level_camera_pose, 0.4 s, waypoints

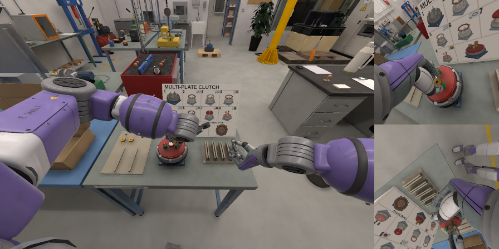R 185 417 292, -38 33 87, -3 93 -36, 14, tips 14 23 124, 24 50 125, 7 52 125, -10 43 56. L -48 454 343, 0 100 0, 55 0 -84, 19, tips 16 -29 124, 24 -63 125, 6 -63 125, -10 -41 63. Base. Head 14 45. Camera 1437, 0 70 71, 100 0 0
R546604323462533587497593464014t500500500i500500500m500500500r500500500 L488613336500600500555500416019t500500500i500500500m500500500r500500500 B500500500 E500500

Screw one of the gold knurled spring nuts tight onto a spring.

R546604323463533587497593464014i500500501r500499501 L488613336500600499466500406004t502481494i499509497m500508497r500500495
